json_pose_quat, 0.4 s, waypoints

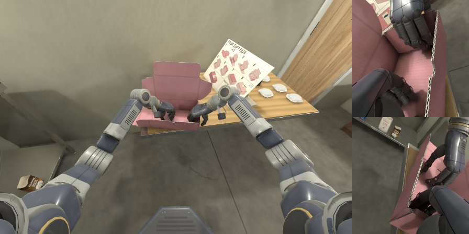R 554 -120 801, 0 -4 -100, 16 99 -4, 37, tips 15 23 124, 21 73 126, 4 76 126, -12 76 121, -27 73 109. L 595 46 790, 0 0 -100, -50 86 -1, 26, tips 15 -26 124, 21 -66 126, 4 -67 125, -12 -68 122, -28 -70 109. Base. Head 0 49. Camera 108 -1 1365, 66 0 -75, 0 -100 0
{"right": {"position": [0.554, -0.120, 0.801], "rotation": [0.002, 0.079, 0.997, -0.021], "gripper": 0.037, "thumb": [0.015, 0.023, 0.124], "index": [0.021, 0.073, 0.126], "middle": [0.004, 0.076, 0.126], "ring": [-0.012, 0.076, 0.121], "little": [-0.027, 0.073, 0.109]}, "left": {"position": [0.595, 0.046, 0.790], "rotation": [0.002, -0.261, 0.965, -0.003], "gripper": 0.026, "thumb": [0.015, -0.026, 0.124], "index": [0.021, -0.066, 0.126], "middle": [0.004, -0.067, 0.125], "ring": [-0.012, -0.068, 0.122], "little": [-0.028, -0.070, 0.109]}, "base": [0.000, 0.000, 0.000], "head": [-0.001, 0.852]}

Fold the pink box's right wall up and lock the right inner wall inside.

{"right": {"position": [0.555, -0.120, 0.799], "rotation": [0.001, 0.079, 0.997, -0.021], "gripper": 0.032, "index": [0.021, 0.070, 0.125], "middle": [0.004, 0.072, 0.125], "ring": [-0.012, 0.071, 0.122], "little": [-0.027, 0.074, 0.109]}, "left": {"position": [0.594, 0.047, 0.777], "rotation": [0.001, -0.259, 0.966, -0.001], "gripper": 0.022, "thumb": [0.012, -0.030, 0.124], "index": [0.020, -0.067, 0.126]}}
